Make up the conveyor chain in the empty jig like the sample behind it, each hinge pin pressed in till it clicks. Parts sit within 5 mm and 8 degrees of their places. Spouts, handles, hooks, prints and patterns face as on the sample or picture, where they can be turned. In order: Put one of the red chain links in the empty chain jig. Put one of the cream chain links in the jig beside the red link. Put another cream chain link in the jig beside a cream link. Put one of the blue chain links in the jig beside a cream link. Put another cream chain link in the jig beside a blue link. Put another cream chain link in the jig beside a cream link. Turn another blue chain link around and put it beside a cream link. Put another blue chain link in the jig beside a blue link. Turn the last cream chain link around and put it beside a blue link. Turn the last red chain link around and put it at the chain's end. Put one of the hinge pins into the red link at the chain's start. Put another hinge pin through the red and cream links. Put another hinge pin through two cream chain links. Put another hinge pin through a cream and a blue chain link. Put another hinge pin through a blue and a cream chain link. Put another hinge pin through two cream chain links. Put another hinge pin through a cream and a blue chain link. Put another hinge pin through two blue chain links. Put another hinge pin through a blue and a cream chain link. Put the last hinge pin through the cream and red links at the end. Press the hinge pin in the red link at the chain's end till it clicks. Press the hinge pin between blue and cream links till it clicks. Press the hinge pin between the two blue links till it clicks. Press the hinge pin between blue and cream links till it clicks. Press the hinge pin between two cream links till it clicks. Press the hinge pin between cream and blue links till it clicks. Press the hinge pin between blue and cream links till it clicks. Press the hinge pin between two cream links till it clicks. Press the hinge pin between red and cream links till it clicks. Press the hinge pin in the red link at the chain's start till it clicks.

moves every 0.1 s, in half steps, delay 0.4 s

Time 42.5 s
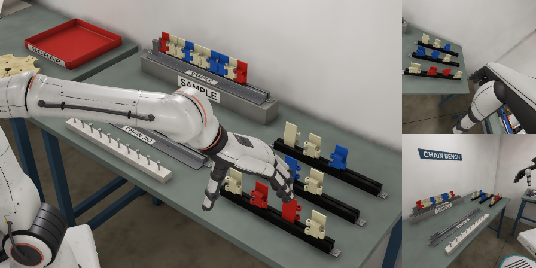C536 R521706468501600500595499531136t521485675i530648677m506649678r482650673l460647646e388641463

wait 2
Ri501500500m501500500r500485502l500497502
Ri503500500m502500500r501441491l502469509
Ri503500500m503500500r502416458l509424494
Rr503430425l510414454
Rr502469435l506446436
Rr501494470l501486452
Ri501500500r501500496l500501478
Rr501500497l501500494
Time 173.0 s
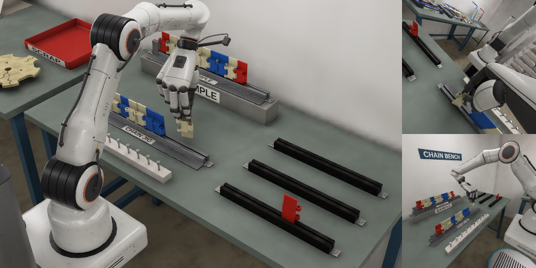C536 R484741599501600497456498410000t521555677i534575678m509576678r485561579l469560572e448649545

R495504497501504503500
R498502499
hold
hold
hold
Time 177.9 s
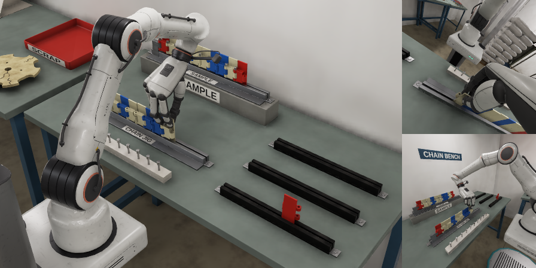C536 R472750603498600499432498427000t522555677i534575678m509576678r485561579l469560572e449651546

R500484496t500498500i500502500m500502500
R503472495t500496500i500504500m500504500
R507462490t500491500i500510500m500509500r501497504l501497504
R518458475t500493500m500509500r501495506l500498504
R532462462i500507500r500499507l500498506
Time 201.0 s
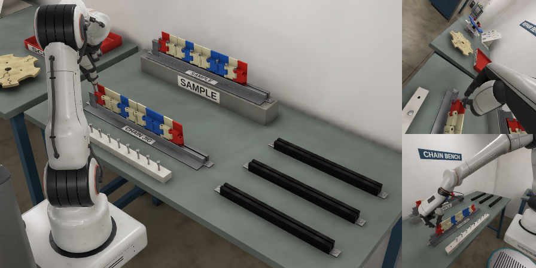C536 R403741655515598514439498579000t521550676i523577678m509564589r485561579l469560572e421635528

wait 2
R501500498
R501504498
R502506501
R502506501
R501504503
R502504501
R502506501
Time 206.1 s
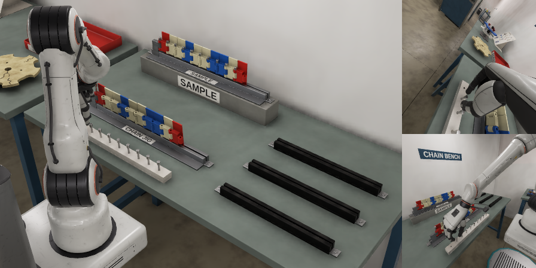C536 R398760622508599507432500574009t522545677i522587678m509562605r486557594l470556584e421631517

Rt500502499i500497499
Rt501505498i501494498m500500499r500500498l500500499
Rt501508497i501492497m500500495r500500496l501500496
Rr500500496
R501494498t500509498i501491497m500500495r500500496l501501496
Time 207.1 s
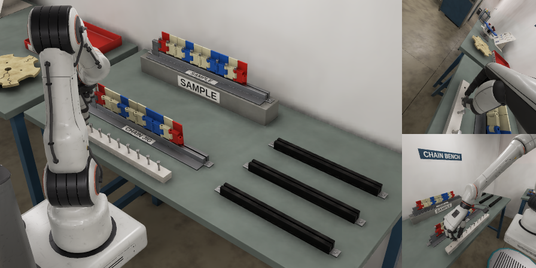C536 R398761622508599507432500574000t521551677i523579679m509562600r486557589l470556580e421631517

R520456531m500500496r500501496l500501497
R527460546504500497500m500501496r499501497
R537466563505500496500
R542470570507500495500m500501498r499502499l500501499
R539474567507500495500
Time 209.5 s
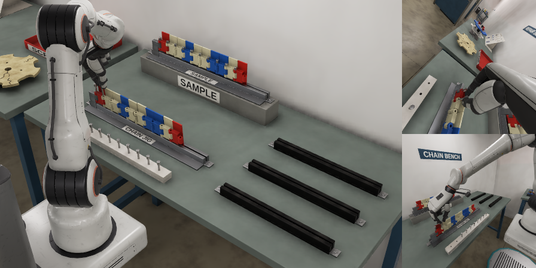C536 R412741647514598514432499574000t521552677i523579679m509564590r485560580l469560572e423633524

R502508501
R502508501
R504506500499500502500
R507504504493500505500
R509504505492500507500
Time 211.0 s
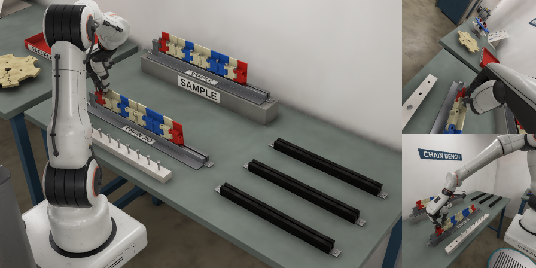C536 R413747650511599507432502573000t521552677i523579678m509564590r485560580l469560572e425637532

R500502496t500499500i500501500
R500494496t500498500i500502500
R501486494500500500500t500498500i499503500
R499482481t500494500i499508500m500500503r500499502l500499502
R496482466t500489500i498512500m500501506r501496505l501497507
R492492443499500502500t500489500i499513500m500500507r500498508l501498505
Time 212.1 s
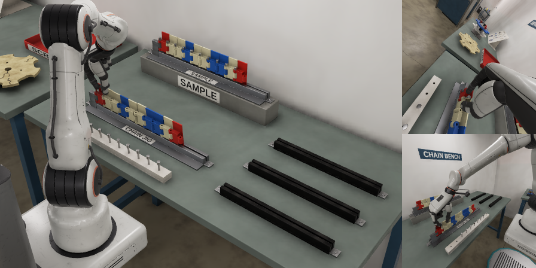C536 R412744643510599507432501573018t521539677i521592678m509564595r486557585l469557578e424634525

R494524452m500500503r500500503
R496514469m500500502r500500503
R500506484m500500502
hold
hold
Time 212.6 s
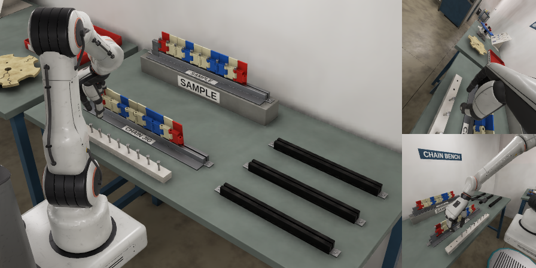C536 R409753621508599508432500574022t521537677i522597679m509562603r486557591l470556584e423630511

hold
hold
hold
hold
R498504495t500506500i500493500
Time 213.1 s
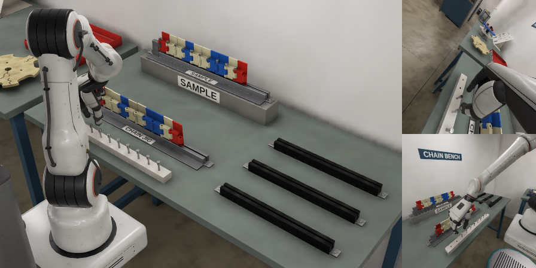C536 R408755617508599507432500574022t521537677i522597679m509562605r486557594l470556585e423629509

R495510493502500501500
R494516490t500506500i500493500
R494520490t500505500i500492500
R497518494t500505500i500493500
R499514497t500505500i501492500
R501506498t500505500i501492500
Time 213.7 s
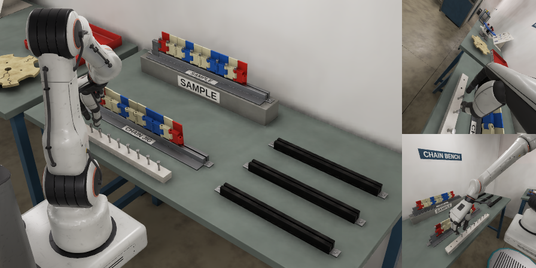C536 R407757616508599507432500574014t521542677i522591679m509562605r486557594l470556585e423629509

Rt500505500i501492500
Rt500505500i501493499
Rt500502499
Rt501506498i502492497m500500498r500500498l500500498
Rt501509497i502490496m500499495r500500496l501500496
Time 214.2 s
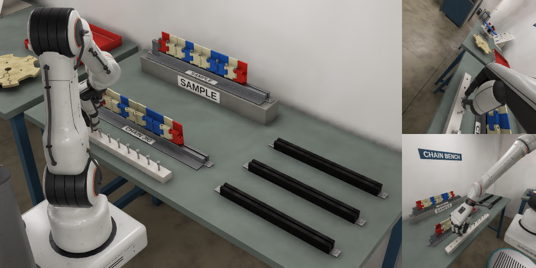C536 R407761616508599507432500573001t521549677i523580679m509562605r486557594l470556585e423630512

Rr500500496
Ri501491497m500500495r500500496l501501496
R501494498t501508498m500500496r500500496l501501496
R501486498m500500496r500500496
R501474498m500500496r500501496l500501497
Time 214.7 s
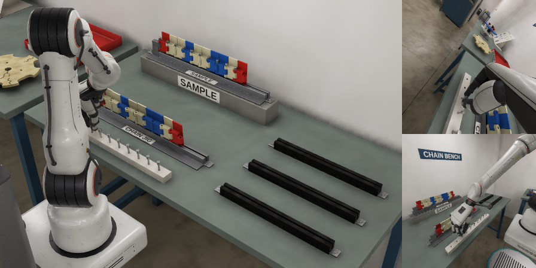C536 R407761616508599507432500573000t521550677i524577679m509562602r486557591l470556582e423630512

R503466499m500500496r500501496l500500497
R506458506m500500496r500501496l500501497
R509456516501500498500m500500496r499501496l500501497
R518456535502500496500
R526460548504500497500m500501497r499502498l500501498
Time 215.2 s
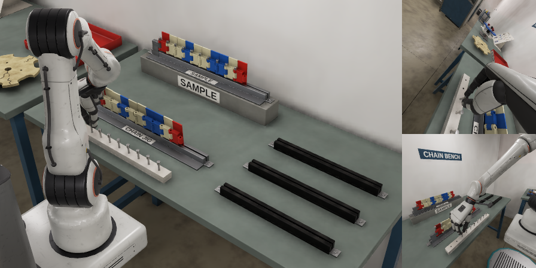C536 R407757616508599507432500573000t521550677i523578679m509562595r486557585l470557577e423629510

R536464565505500496500
R538468573507500495500
R535476569507500495500m500501499r500502499
R531480556506500497500
R522486539505500496500
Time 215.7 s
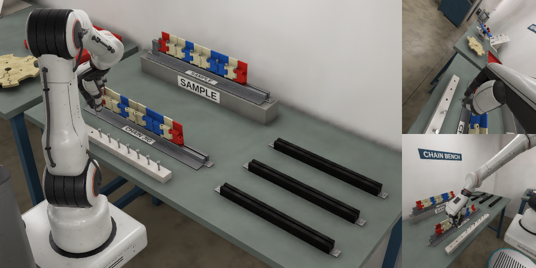C536 R411746624509599510432499574000t521550677i523577679m509563590r486559580l469559573e423629508

R513492523
R507496508
hold
hold
R499498497503500499500
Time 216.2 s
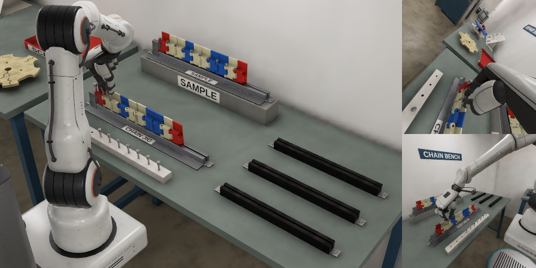C536 R419741640513598513432500573000t521550677i523577679m509564589r486561579l469559572e425632518

hold
hold
hold
hold
R499498497
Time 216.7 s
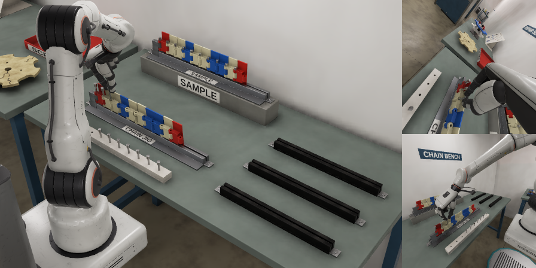C536 R420741641514598514432499573000t521550677i523577679m509564589r486561579l469559572e425632519

R496500500496500495500
R491502504491502491500
R491504504493502492500
R496504503t502508498
R501504503
R501504503
R502506501
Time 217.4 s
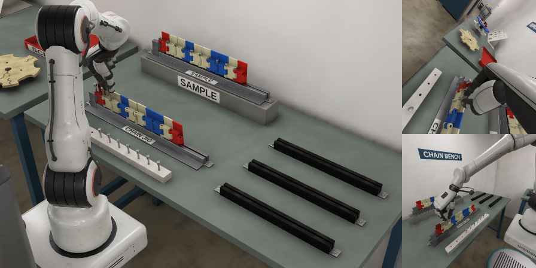C536 R419742642518598510433505574000t521550677i523577679m509564589r486561579l469559572e424632520

R503508499
R503508499499500502500
R504506502495500504500
R505506503494500506500
R505508503495500504500
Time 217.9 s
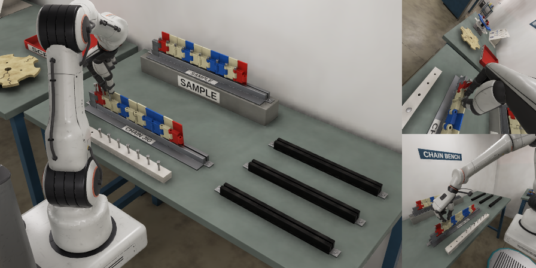C536 R419743643519598510433506574000t522550677i523577679m509564589r486561579l469559572e424633522

R503508499496500503500
R503506499498500504500
hold
R501502498500500500500
R499500497
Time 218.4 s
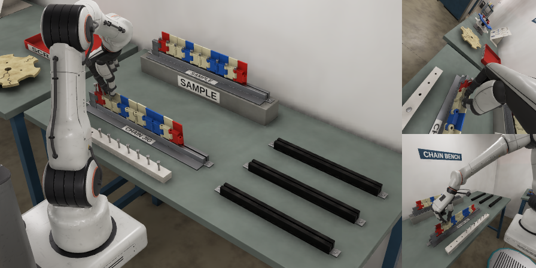C536 R420746643516599506432506574000t522550677i523577679m509564589r486561579l469559572e425634526

hold
Rt501505499i500495499
R501502498t500501500i500499500
Rt500499500i500501500
Rt500498500
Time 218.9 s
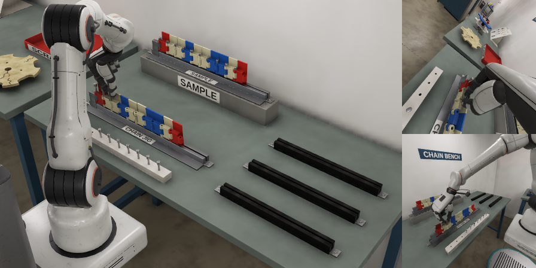C536 R420747644515599505432506573000t522550677i523577679m509564589r486561579l469559572e426635527

R500500496t500498500i500502500
R500492496t500498500i500503500
R500484491t500493500i498513500m500498504r500498503l501498503
R499480477t500489499i498518500m500499506r500499505l500499505
R499484456501500503500t500489499i498514499m500499511r500496507l501496506
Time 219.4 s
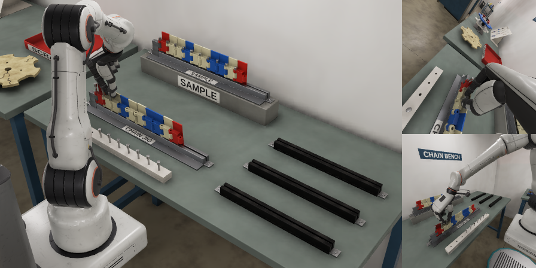C536 R420747644515599505432506573002t522548677i523579679m509564589r486561579l469559572e426635528

R497496435502500505500t500495500i500506499m500499509r500498508l501498507
R495512420502500505500t500499500i500501499m500501506r500499506l501499506
R495528409500500504500t500501500m500500503r500500506
R496538407499500506500t500501500m500500503r500500503l501500503
R496538418499500506500m500500503r500500503
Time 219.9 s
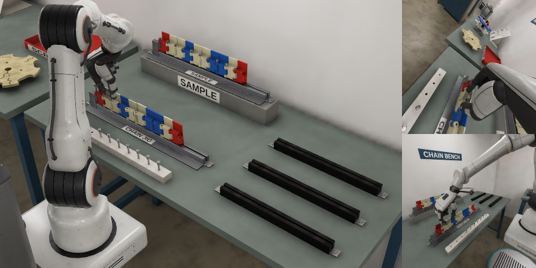C536 R419744637514599506432505573022t521536676i521596678m509562598r486558586l469556578e425633522

R497532435500500504500m500500503l500500501
R498522453
R499512472
R499504488
hold
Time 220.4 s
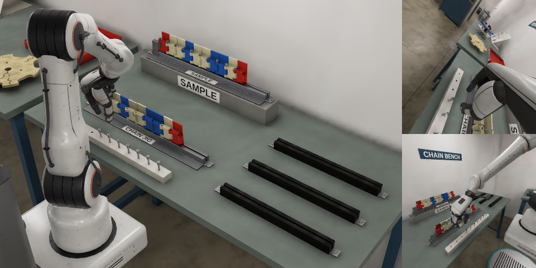C536 R417753615509599508432500574021t521537677i522596678m509562604r486557593l470555584e424629507

hold
R501498498499500502500
hold
hold
hold
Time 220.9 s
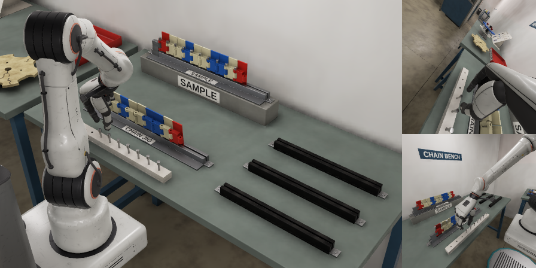C536 R417755610508599507432500574021t521537677i522596678m509562605r486557594l469556584e423628504

R496504495t500504500i500497500
R493510492t500505500i500496500
R492518489
R494520490t500504500i500496500
R497520494t500504500i500496500
R499514497i500496500
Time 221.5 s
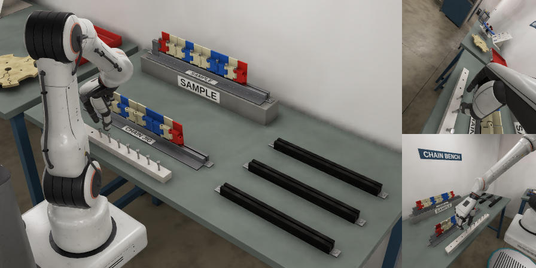C536 R416756610507599507432500574018t521539677i522595678m509562605r486557594l469556584e424628504

R501506498t500504500i500496500
Rt500504500i500496500
Rt500504500i500496500
Rt499504500i500495500
Rt499504500i500495500
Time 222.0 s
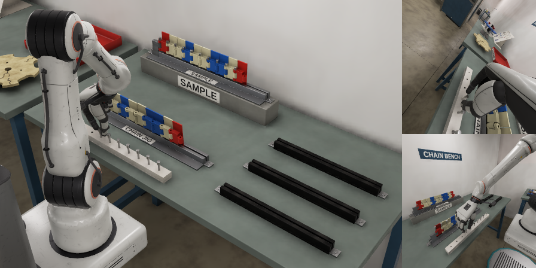C536 R415761608508599507432500574009t522545677i522589678m509562605r486557594l469556584e424629506

Rt500504500i501495500
Rt500504500i500495500
Rt500501500i500499500
R501494498t501504498i501496498m500500499r500500499l501500499
R501486498t501507497i501493497m500499495r500500496l501501496
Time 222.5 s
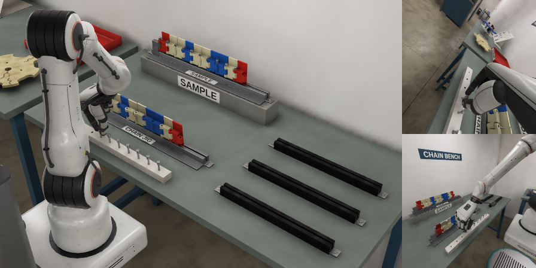C536 R415761608507599507432500574000t521551677i522582678m509562605r486557594l469556584e424629506

R501476498
R503466499m500500495r500500496l501501496
R505458507m500500495r500500496l501501497
R509454516501500498500r500500496l501501497
R516456534502500496500m500500496r500501496l500501497
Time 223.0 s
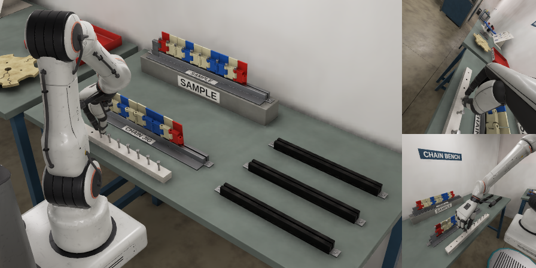C536 R415759608507599507432500574000t521553676i523580678m509561602r486557591l470556582e424629505

R523460551505500496500m500500496r500501496l500500497
R532466567505500496500m500500496r499501496l500501497
R536470576507500495500m500500496r499501496l500501497
R535476571507500495500
R528480558506500497500m500501497r500502498l500501498
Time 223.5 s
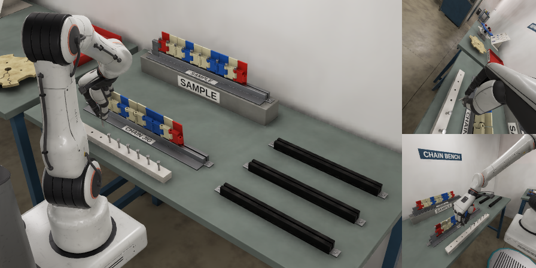C536 R418748614509599509432500574000t521553676i523580678m509562596r486558585l470558577e423628501

R519486540505500498500
R513492523504500497500m500502498r500502498
R507496508
hold
R499498497503500499500
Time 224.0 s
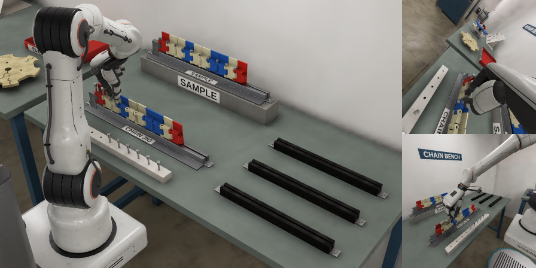C536 R426742632513598513432499574000t521553676i523580678m510562590r486559581l469559573e426630513

hold
hold
hold
hold
R502498496502500501500
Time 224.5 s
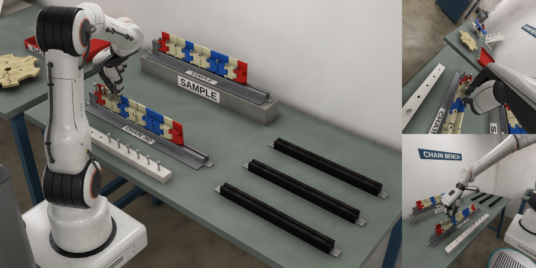C536 R427741635514598514432499573000t521553676i523580678m510564589r486561579l469560572e426631515

R500502496505500503500
R500504496506500501500
R499504497
R501504503
R501506503
R502506501
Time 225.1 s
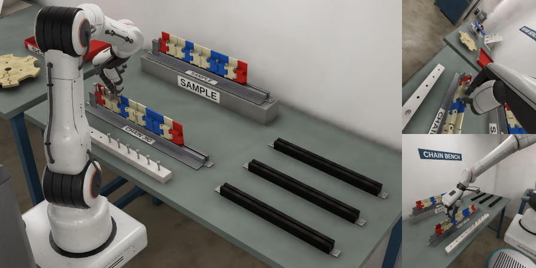C536 R427742635513598517432496573000t521553676i523580678m510564589r486561579l469560572e426630514

R501506498
R502506496499500502500
R502506496
R503506499499500502500
R503508499
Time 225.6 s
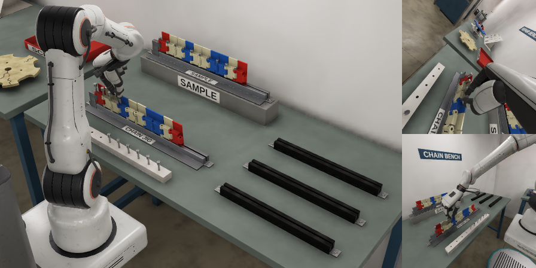C536 R427743635513598517432496573000t521553676i523580678m510564589r486561579l469560572e426631515

R503510499497500501500
R501508498
hold
hold
R502500496t501505499
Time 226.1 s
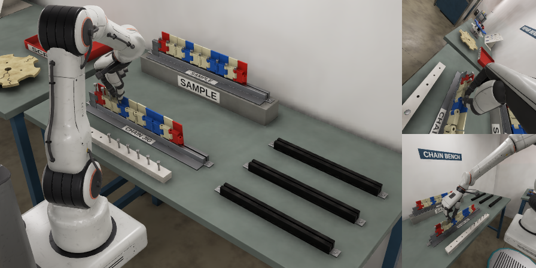C536 R427746636512598516432496573000t521553676i523580678m510564589r486561579l469560572e427631517

R502502496t500502499i500498499
Rt500499500i500501500
Rt500499500
R502494496t500498500i500502500
R501488494t500498500i499502500
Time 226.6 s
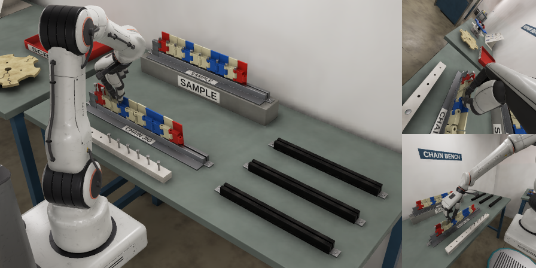C536 R427747636512598515432497573000t521553676i523581678m510564589r486561579l469560572e427632518

R501482482499500502500t500496500i499505500m500500501r500500501l500500501
R498484465t500490500i499510500m499501505r500496504l500500504
R497494446496500503500t500488501i499512500m499498509r500497509l501497507
R496506427494500503500m500495508r500499506l501496508
R496524414494500503500m500498508r500500504
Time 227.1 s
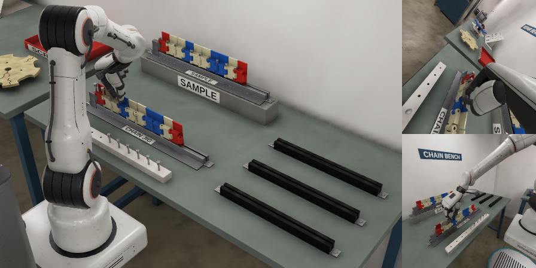C536 R427746635512598515432497573002t521550676i522583678m510564589r486561579l469560572e427631517

R495536409492500502500i500501500m500500507r500500503l500500502
R495538416492500502500i500499500l501500503
R499532431494500503500i500499500r500500503
R499524452m500500502r500500503
R498516470495500502500r500500503l500500501
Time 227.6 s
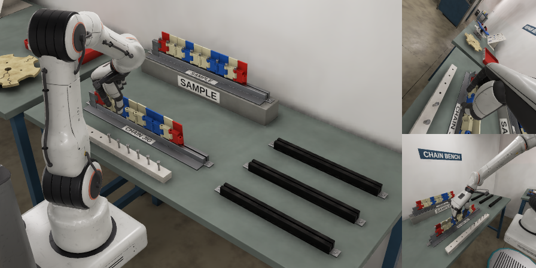C536 R426748617509599512432498574020t521538677i521597678m509561600r486558588l469556581e425629506

R501506485l500500501
hold
R501498498r500500501
hold
hold
